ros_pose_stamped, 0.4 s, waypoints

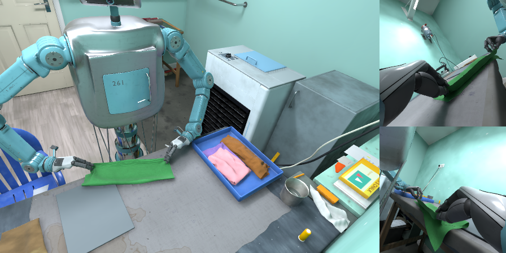R 220 -238 28, 25 79 -56, 62 32 72, 0, tips 14 43 125, 23 49 125, 5 50 127. L 340 82 29, 24 -69 -68, -45 54 -71, 0, tips 11 -42 124, 21 -46 124, 6 -51 127. Base. Camera 945 -253 814, -62 46 -64, 53 84 9
right_pose: {position: {x: 0.2198, y: -0.2377, z: 0.0280}, orientation: {x: -0.351, y: -0.811, z: -0.466, w: 0.050}}
right_gripper: {position: 0.0000}
right_thumb: {thumb_x: 0.0135, thumb_y: 0.0431, thumb_z: 0.1245}
right_index: {index_x: 0.0226, index_y: 0.0491, index_z: 0.1253}
right_middle: {middle_x: 0.0048, middle_y: 0.0500, middle_z: 0.1267}
left_pose: {position: {x: 0.3400, y: 0.0823, z: 0.0291}, orientation: {x: -0.265, y: 0.877, z: -0.400, w: 0.015}}
left_gripper: {position: 0.0000}
left_thumb: {thumb_x: 0.0111, thumb_y: -0.0416, thumb_z: 0.1244}
left_index: {index_x: 0.0214, index_y: -0.0457, index_z: 0.1241}
left_middle: {middle_x: 0.0060, middle_y: -0.0507, middle_z: 0.1271}
base: {forward: 0.0000, left: 0.0000, turn_left: 0.000}

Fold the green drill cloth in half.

right_pose: {position: {x: 0.2194, y: -0.2393, z: 0.0282}, orientation: {x: -0.349, y: -0.810, z: -0.468, w: 0.051}}
right_gripper: {position: 0.0089}
right_thumb: {thumb_x: 0.0155, thumb_y: 0.0314, thumb_z: 0.1244}
right_index: {index_x: 0.0214, index_y: 0.0631, index_z: 0.1256}
right_middle: {middle_x: 0.0036, middle_y: 0.0654, middle_z: 0.1266}
left_pose: {position: {x: 0.3406, y: 0.0840, z: 0.0293}, orientation: {x: -0.265, y: 0.878, z: -0.399, w: 0.015}}
left_gripper: {position: 0.0088}
left_thumb: {thumb_x: 0.0148, thumb_y: -0.0308, thumb_z: 0.1244}
left_index: {index_x: 0.0209, index_y: -0.0620, index_z: 0.1262}
left_middle: {middle_x: 0.0037, middle_y: -0.0659, middle_z: 0.1270}
base: {forward: 0.0004, left: 0.0000, turn_left: 0.000}
